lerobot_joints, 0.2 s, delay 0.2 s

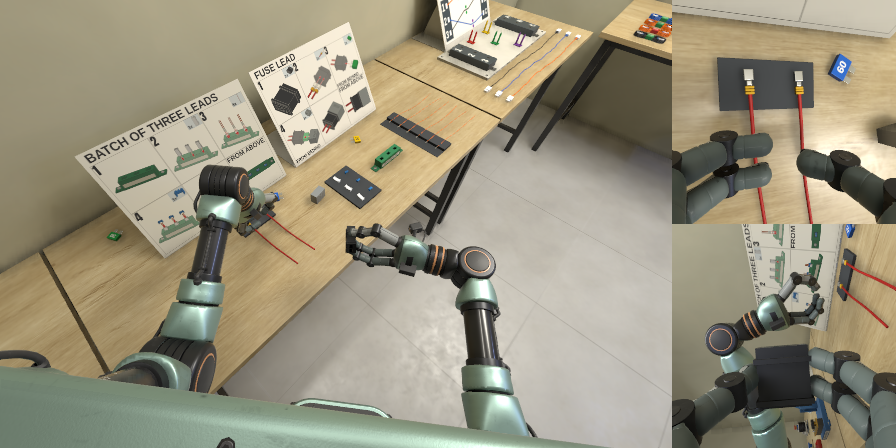R joints 0 -3 91 85 -79 94, 467 8 174, 20 98 -4, -4 -3 -100, 33, tips 0 -25 145, 12 26 146, -12 24 146. L joints 14 3 96 3 -89 140, 568 256 79, 36 0 -93, 71 -64 27, 16, tips 0 17 130, 12 -16 131, -12 -16 131. Torso joints 755. Base. Camera 125 9 725, 57 6 -82, 11 -99 0
{"right_j1.pos": 0.5, "right_j2.pos": -2.7, "right_j3.pos": 91.4, "right_j4.pos": 84.8, "right_j5.pos": -78.8, "right_j6.pos": 93.9, "right_grip.pos": 26, "right_thumb_x.pos": 0.0, "right_thumb_y.pos": -25.2, "right_thumb_z.pos": 145.0, "right_index_x.pos": 11.5, "right_index_y.pos": 25.6, "right_index_z.pos": 146.4, "right_middle_x.pos": -11.5, "right_middle_y.pos": 24.5, "right_middle_z.pos": 145.8, "left_j1.pos": 13.5, "left_j2.pos": 3.2, "left_j3.pos": 96.3, "left_j4.pos": 3.1, "left_j5.pos": -88.6, "left_j6.pos": 140.2, "left_grip.pos": 13, "left_thumb_x.pos": 0.0, "left_thumb_y.pos": 17.3, "left_thumb_z.pos": 129.7, "left_index_x.pos": 11.5, "left_index_y.pos": -15.6, "left_index_z.pos": 130.5, "left_middle_x.pos": -11.5, "left_middle_y.pos": -15.6, "left_middle_z.pos": 130.5, "t1.pos": 754.8, "forward.pos": 0.0, "left.pos": 0.0, "turn_left.pos": 0.0}

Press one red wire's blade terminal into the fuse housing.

{"right_j1.pos": 0.5, "right_j2.pos": -2.7, "right_j3.pos": 91.3, "right_j4.pos": 84.8, "right_j5.pos": -78.9, "right_j6.pos": 93.8, "right_grip.pos": 14, "right_thumb_x.pos": 0.0, "right_thumb_y.pos": -4.7, "right_thumb_z.pos": 137.7, "right_index_x.pos": 11.5, "right_index_y.pos": 5.7, "right_index_z.pos": 139.5, "right_middle_x.pos": -11.5, "right_middle_y.pos": 10.5, "right_middle_z.pos": 141.8, "left_j1.pos": 15.3, "left_j2.pos": 3.2, "left_j3.pos": 92.7, "left_j4.pos": 2.7, "left_j5.pos": -87.1, "left_j6.pos": 147.2, "left_grip.pos": 12, "left_thumb_x.pos": 0.0, "left_thumb_y.pos": 17.2, "left_thumb_z.pos": 129.8, "left_index_x.pos": 11.5, "left_index_y.pos": -15.7, "left_index_z.pos": 131.0, "left_middle_x.pos": -11.5, "left_middle_y.pos": -15.7, "left_middle_z.pos": 131.0, "t1.pos": 754.8, "forward.pos": 0.0, "left.pos": 0.0, "turn_left.pos": 0.0}
